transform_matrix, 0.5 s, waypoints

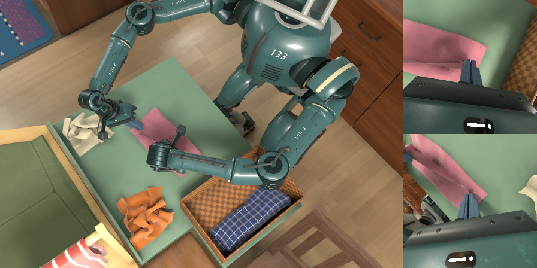R 515 -118 20, -46 37 -81, 64 -49 -59, 2. L 464 67 41, -45 -8 -89, -18 98 0, 2. Base. Camera 734 437 1212, -28 -31 -91, -79 61 4
right matrix: 0.615 0.639 -0.461 0.515 0.788 -0.494 0.367 -0.118 0.007 -0.590 -0.808 0.020; gripper: 0.002
left matrix: -0.877 -0.178 -0.447 0.464 -0.159 0.984 -0.080 0.067 0.454 0.001 -0.891 0.041; gripper: 0.002
base: 0.000 0.000 0.000

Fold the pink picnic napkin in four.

right matrix: 0.617 0.638 -0.460 0.516 0.787 -0.497 0.365 -0.119 0.004 -0.588 -0.809 0.018; gripper: 0.000
left matrix: -0.846 -0.179 -0.503 0.472 -0.160 0.984 -0.081 0.069 0.509 0.011 -0.861 0.018; gripper: 0.000
